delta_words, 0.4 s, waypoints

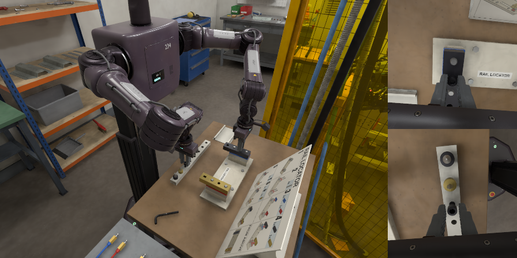R -41 718 686, 0 100 0, -85 0 53, 21. L 215 665 731, -1 100 -1, -53 -2 -85, 15. Base. Camera 772, 0 61 79, 100 0 0

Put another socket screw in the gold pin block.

R right 1 up 3 tipaway 0 close 21 L right 1 down 1 away 1 tipaway 0 close 15 B500500500
